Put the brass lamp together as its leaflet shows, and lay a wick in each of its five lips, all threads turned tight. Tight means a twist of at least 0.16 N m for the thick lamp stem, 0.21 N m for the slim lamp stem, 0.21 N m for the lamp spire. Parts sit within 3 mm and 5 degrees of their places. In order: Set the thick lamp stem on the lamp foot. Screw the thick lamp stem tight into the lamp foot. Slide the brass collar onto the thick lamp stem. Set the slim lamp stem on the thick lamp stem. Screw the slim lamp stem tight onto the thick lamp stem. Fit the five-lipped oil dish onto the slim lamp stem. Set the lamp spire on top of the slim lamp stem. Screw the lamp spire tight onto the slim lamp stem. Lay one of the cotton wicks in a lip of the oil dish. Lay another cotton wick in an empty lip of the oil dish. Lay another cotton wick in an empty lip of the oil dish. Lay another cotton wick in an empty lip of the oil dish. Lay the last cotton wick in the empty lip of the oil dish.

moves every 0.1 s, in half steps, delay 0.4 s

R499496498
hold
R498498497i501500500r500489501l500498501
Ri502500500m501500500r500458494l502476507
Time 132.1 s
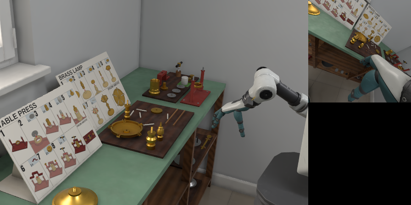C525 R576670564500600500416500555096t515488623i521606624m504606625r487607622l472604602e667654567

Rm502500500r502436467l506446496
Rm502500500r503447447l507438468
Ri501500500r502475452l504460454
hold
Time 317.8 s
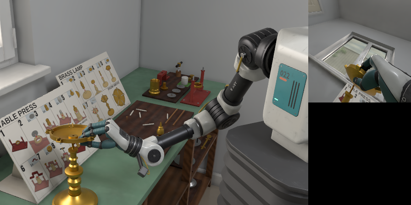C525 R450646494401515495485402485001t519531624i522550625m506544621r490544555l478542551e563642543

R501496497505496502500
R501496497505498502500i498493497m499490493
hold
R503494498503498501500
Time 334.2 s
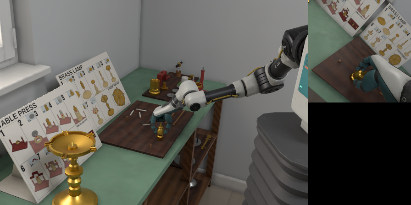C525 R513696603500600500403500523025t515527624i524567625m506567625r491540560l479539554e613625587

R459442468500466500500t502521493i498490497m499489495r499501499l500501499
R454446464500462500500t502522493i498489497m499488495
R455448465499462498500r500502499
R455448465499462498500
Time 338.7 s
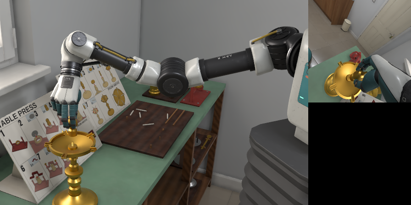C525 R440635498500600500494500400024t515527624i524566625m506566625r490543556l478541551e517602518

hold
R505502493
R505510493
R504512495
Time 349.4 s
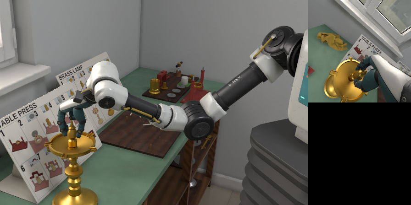C525 R441644498500600499413500550025t514527624i525567626m506567625r490541559l479541553e534631502

R503496496499574498500
R501496497499558498500
R503496498499534498500t505514497r499501499
R503496498499512498500
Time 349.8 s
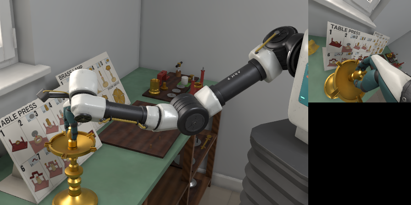C525 R441644497499600500471500596025t514527624i525566626m506567625r490542557l478542551e527619488

hold
hold
R502496499499498498500t504510498i498494498m500495498
R499496498499494498500t501503500i500498500m500499500
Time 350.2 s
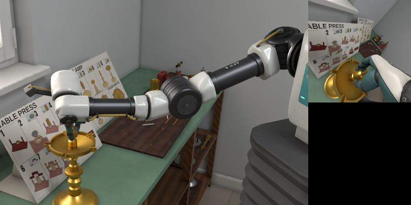C525 R441644497499600500505500600025t513527624i525566626m506567625r490543556l478542551e520604483

R499496498499484498500t500499500i500501500m500501500
R501496497500470500500t500497500i501504500m500503500
R505496497500450500500t500496500i500505500m500504500
R508496498499430498500
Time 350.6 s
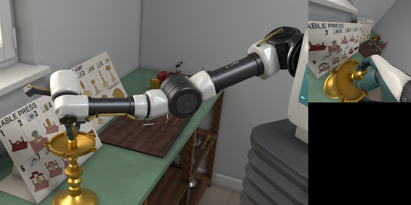C525 R440644497500600500505500600025t513526625i524566626m506567625r490543556l478542551e519603483

R506496499499414498500
R506496499500402500500t501500500i500501500m500499500r500498504l501498503
R506496499501394502500r500499504l500499503
R504496500501390502500t502501500i499500500r500498507l501498505
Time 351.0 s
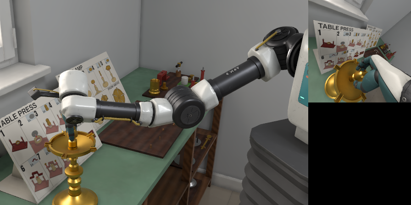C525 R440644497500600500476500597033t513523625i525570626m506571626r490543556l478542551e523612485

R504494500500390500500l500499503
R503494498499392498500i499499500r500500504l500500502
R502494499498390501500r500500502l500500502
R502496499498390501500r500500502
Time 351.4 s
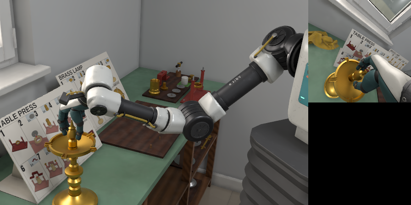C525 R441644497500600500417500556034t514522625i525572626m506571626r490541559l478541554e532628496

R503496501497392499500i500500499r500500502
R503494501497396499500r500500502l501500501
R503492501497398499500l501500501
R500494500499400498500
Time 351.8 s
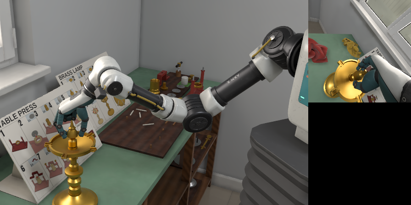C525 R441644497500600501403500477033t515523625i524571626m506571626r490541564l478540557e535631515

R500494500500412500500l500499501
R501494497498424501500
R503494498498442501500
R505492497500468500500
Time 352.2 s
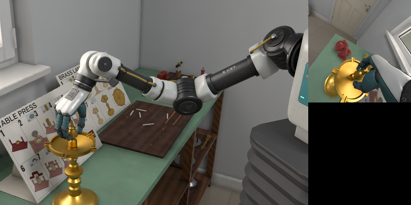C525 R441644498500600501446501416033t515523625i524571625m506571626r490541566l479540559e529621526

hold
hold
hold
R504496500500504500500t500506499i500496500m500494499
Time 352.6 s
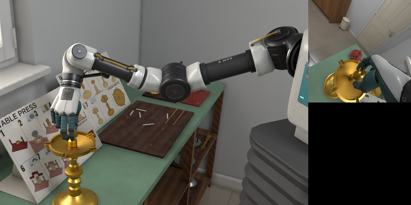C525 R440644497500600500491500400033t515523625i524571625m506571626r490541566l478539559e518606517

R504496500500510500500
R504496500500522500500t500506500i500496500
R505496502500534500500t500501500i500501500m500499500
R505498502500552500500t501506499i500498500m500497499r500500499l501500499
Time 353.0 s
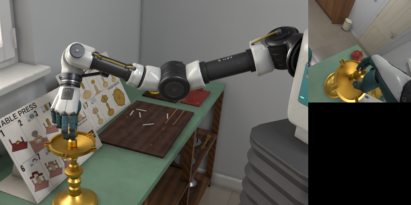C525 R441644498500600500495500400033t515523625i524571625m506570626r490541566l478539559e517604516

R506498499500564500500t502510497i499496499m500495498r500500497l501501497
R506496499498554501500t502512496i499493498m500493497
R503496498498542501500t502511497m500492497r500500497
R503496498500536500500t503512497i499493498m500491497r500500497l501500498
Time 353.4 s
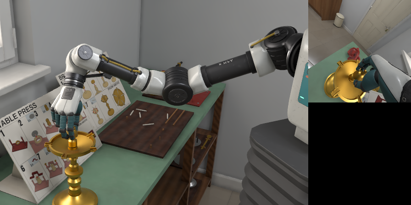C525 R441644498500600500475500403028t514526625i524569625m506568626r490541566l478539559e520610520

R503494498500532500500i499493499l500500498
R503494498500532500500t502508498i499495499m500493498r500500497l500500498
R504494500501534502500r500500497l500500498
R504496500503546501500t502509498l500501498
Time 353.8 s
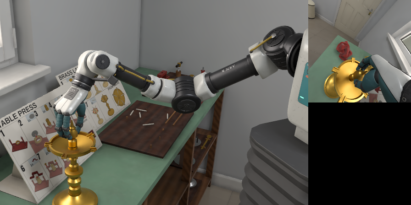C525 R441644498500600499441500419025t515527624i524568625m506568625r490540563l479540556e528620526

R504496500502576499500r500501497l500501498
R505496497500600500500l500501498
R505496497500608500500r500501498
R503496498500610500500t501510498i499494499r500501498l500501499
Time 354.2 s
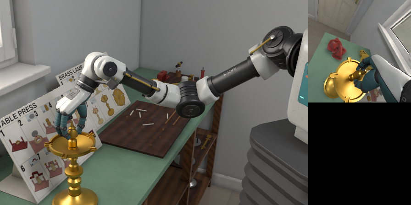C525 R441644498499600500422499437026t515527624i524568625m506568625r490540560l479540554e531624526

R503496498502608499500t501511498i499493499m499492498
R503496498502608499500t501512497m499492497r500501499
R503496498502608499500i499493498r500501499
R503496498502606499500
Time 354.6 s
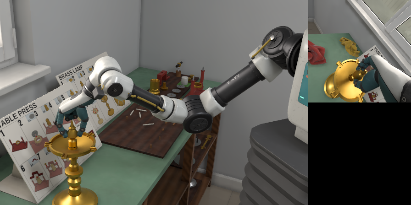C525 R441644498500600499400500505026t516527624i524568625m506568625r490541557l478541552e535631515

R503496498502598499500t501510497i499494498m500494498
R503496498502592499500t501509498i499495499
R503496498500578500500i499496499m501495499
R503494498500568500500
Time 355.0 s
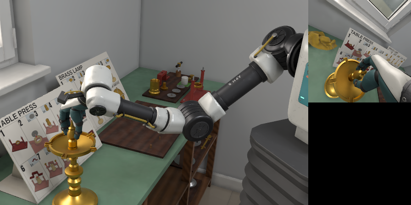C525 R441644497500600499434500575025t516527624i524568625m506567625r490542556l478542551e532627495

R503494498500544500500
R504496500500520500500
R504496500
hold
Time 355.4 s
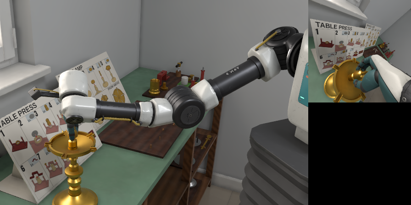C525 R441644497500600500491500600026t515527624i524568625m506567625r490543556l478542551e523612485

Rt501508498
R504496500500498500500t500504499i500498499m500498499
R504496500500496500500t500499500i500501500m500501500
R504496500500486500500t500497500i500503500m500503500
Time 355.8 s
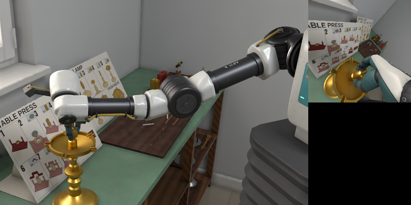C525 R441644497500600500506500600026t515527624i524568625m507567626r490543556l478542551e519603483

R504496500501474502500i500503500m500503500
R504496500501456502500
R504496500500438500500i500501500m500502500r500499502l500499501
R503496501500420500500r500499504l501498503
R503498501500406500500r500498507l501498506
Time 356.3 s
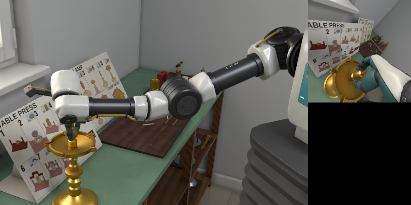C525 R441644497500600500501500600029t515525624i524569625m507569626r490543556l478542551e520605484

R504498500500398500500t500499500l500500504
R503496501500392500500l500500503
R502494499500390500500r500500502l500500502
R502494499500390500500r500500502
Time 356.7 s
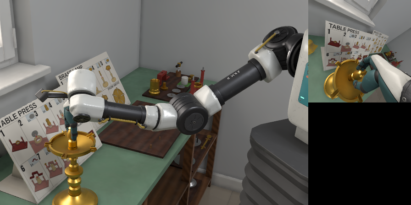C525 R441644497500600500466500594033t515524624i524571625m507571626r490542557l478541552e527620489

R502496499498392501500r500500502l500500502
R502496499498390501500r500500502
R503496501498390501500
R503494501499394498500
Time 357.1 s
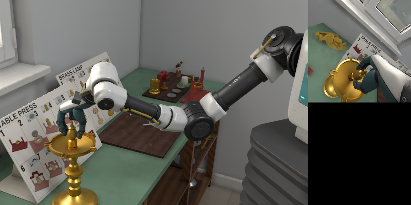C525 R441644498500600500410500543033t515523624i524571625m507571626r490540563l478540557e535631504

R502494499499398498500l501499501
R502494499497400499500
R502496499497406499500
R500494500498420501500
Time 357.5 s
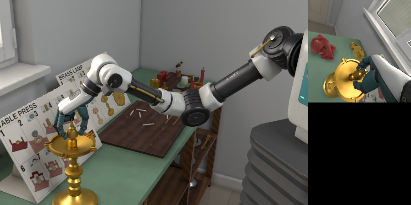C525 R441644498500600501411500455034t515523624i524571625m507571626r490540565l478540559e534628523

R502494499500436500500
R505494497500460500500
hold
hold
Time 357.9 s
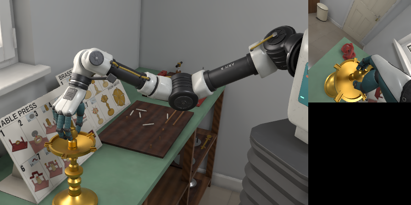C525 R441644498500600500464500407034t515523624i524571625m507571626r490540566l479539560e524615523

R505496502501500502500
hold
R503496498500500500500
hold
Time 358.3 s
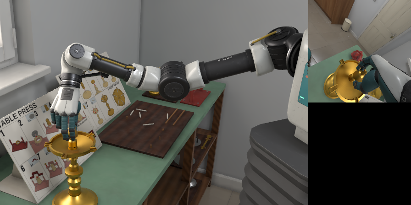C525 R440644497500600500494500400034t515523624i524571625m507571626r490540566l479539560e517604516

hold
R504494500500504500500t500504500i500496500m500494499
R504494500500510500500
R504496500500522500500t500504500i500496500
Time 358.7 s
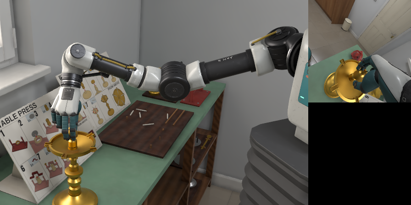C525 R441644498500600500495500400034t515523624i524571625m507571626r490540566l479539560e517605517

R505498502500534500500t500499500i500495500m499500500
R505498502500550500500t501504499i499499499m499498499
R504496500500568500500t501508498i499497499m499495498r500500498l500500498
R504496500501584502500t501513497i498495498m500493498r500500497l501500497
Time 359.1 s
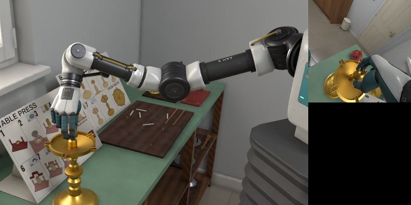C525 R440644498500600500491500400028t515525624i524569625m507568625r490540566l479539560e518606517

R504496500501594502500t501509498i499495499m500494498
R505496497500602500500t501509498i499494499r500500497l501501497
R503496498500608500500t501509498i499493499m500493498r500500497
R503496498500608500500l500500498
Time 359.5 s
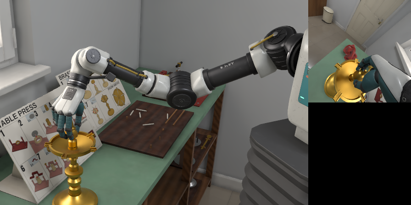C525 R441644498500600500457500410027t515526624i524568625m506568625r490540565l479539559e525616524

R503496498500608500500r500500497l500500498
R503498498500610500500
R503496498502610499500r500501497l500501498
R503496498502608499500
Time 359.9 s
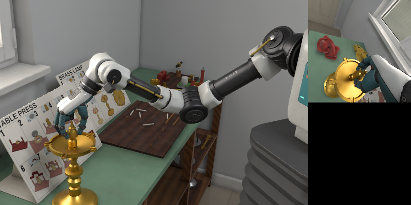C525 R441644498500600500407500463026t515527624i524568625m506568625r490540562l479540556e534629522

R503498498502610499500
R503496498502604499500t500510497i499495498m500494498r499501498l500501498
R503496498502594499500t500509498m500495498
R502496499502586499500t500508498i499496499r499501499
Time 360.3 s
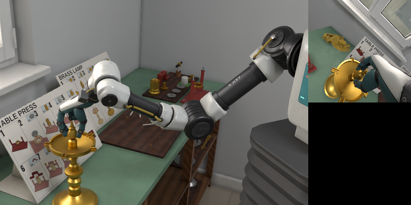C525 R441644497500600499409500541026t515527624i524567625m506567625r491540559l479540553e535631502

R503496498500574500500t500507499i500497500m500496499r500502499
R504496500500560500500
R504496500500534500500
hold
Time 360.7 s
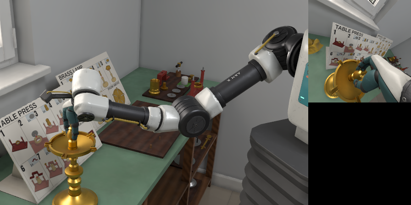C525 R441644497500600500463500593026t515527624i524567625m506567625r490542556l479541551e527619488

hold
Rt502507498i499497499
Rt501503499i499499499m500498499
R504496500500494500500t500499500i500501500m500501500
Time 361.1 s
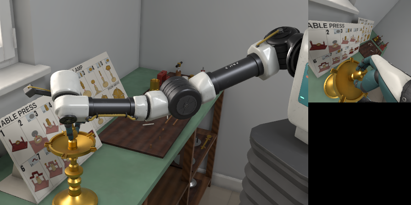C525 R441644497500600500503500600026t514526624i524567625m506568625r490543556l478541551e519603483

R503496501500484500500t499498500i500502500m500503500
R504496500500470500500t499497500i500503500m500503500
R504496500500450500500i500502500
R504496500500432500500t500499500i500502500r500499501l500499501
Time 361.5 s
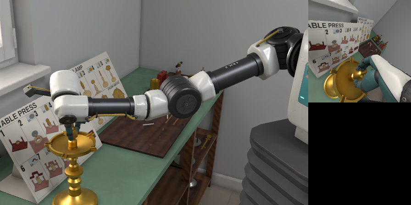C525 R441644497500600500505500600026t515526624i524568625m506568625r490543556l478541551e519603483

R503496501499416503500r500499502l501498503
R503498501498402501500t501500500r500498506l500498505
R504496500500396500500r500499504
R504494500501392502500r500498506
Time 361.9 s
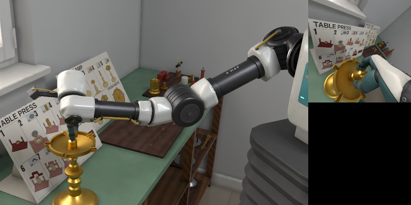C525 R441644497500600500482500598032t514523624i524570625m506571625r490543556l478541551e523612485

R503496501501390502500i499499500r500499505l500501503
R503496501500388500500
R502496499500390500500l501500502
R502496499498390501500r500500501l501500501
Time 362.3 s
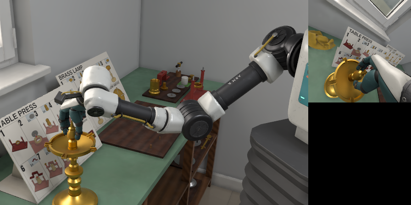C525 R441644497500600499423501564033t514523624i524571625m506571625r490541560l478539555e532628496

R502494499497392499500l500500501
R502494499499394498500l500500501
R502494499499400498500
R502496499497404499500
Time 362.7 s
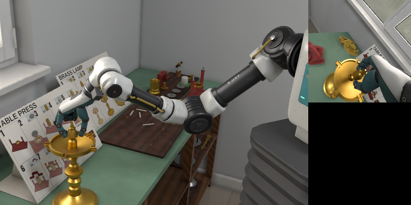C525 R441644498500600501401500487033t515523624i523571625m506571625r490540565l478540558e535631516

R501494502498410501500
R503494501498424501500
R503494498500442500500
R505494497500468500500
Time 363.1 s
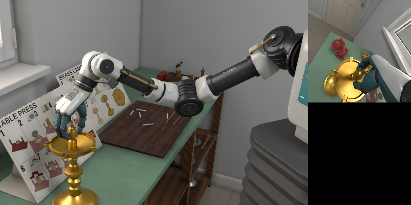C525 R441644498500600501438501421033t515523624i523571625m506571625r490540566l478540559e529621525

hold
hold
hold
R504496500500504500500t500504500i500495500m500495500
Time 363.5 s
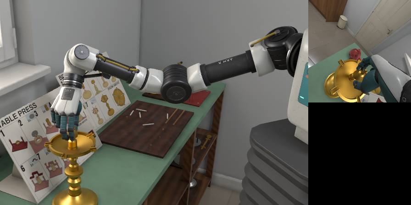C525 R440644498500600500490500400033t515523624i523571625m506571625r490540566l479540559e518606517

R503496498500510500500
R504496500500522500500m500495500
R505498502501534502500t501500500i500499499m500499499
R504498503501552502500t501505499i500497499m500497498r500500499
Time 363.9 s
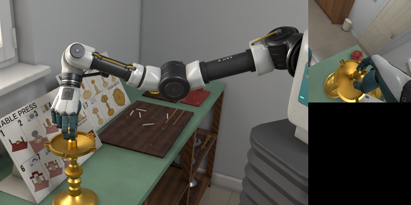C525 R441644498500600500495500400033t515523624i523571625m506571625r490540566l479540559e517604517

R503498501500568500500t502510498i499495499m500494498r500500497l500500498
R504496500500582500500t501512497i499493499m499493498l501500497
R504496500500594500500r500500497
R503498498500602500500i499492498m499492497r500500497l501501498
